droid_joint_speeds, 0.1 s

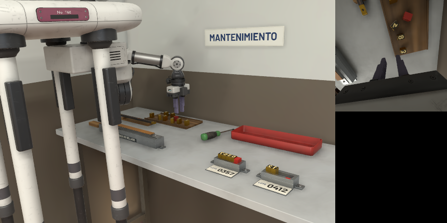R joints -74 109 92 121 75 79 -137, 642 88 94, 0 0 -100, 100 3 0, 27. Torso joints 635. Base. Camera -375 -975 476, 64 72 -25, 74 -67 -5

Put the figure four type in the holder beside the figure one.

[-0.15, -0.06, 0.21, -0.42, -0.01, -0.07, -0.41, 0.75, -0.001, 0.000, 0.000, 0.00]
